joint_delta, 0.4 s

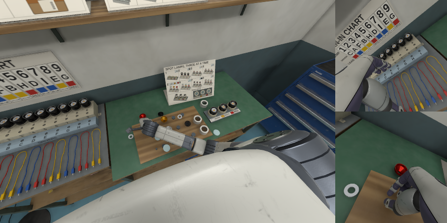R joints 14 12 -49 97 -6 -67 64, 488 6 58, 2 24 -97, 99 -12 -1, 0, tips 15 39 124, 16 60 126, 6 44 74, -10 40 66, -22 39 59. L joints -13 64 43 122 71 -90 13, 412 469 401, 0 0 -100, -100 0 0, 96, tips 15 12 123, 21 -106 124, 4 -106 125, -13 -107 122, -28 -104 102. Torso joints 845. Base. Head -22 55. Camera 116 -28 746, 53 -21 -82, -37 -93 0

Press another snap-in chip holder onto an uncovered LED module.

R508492494490506504490513t500488500i499508500m500500500r500500500l500500500 L500500500499500500499500 B500500500 E500500
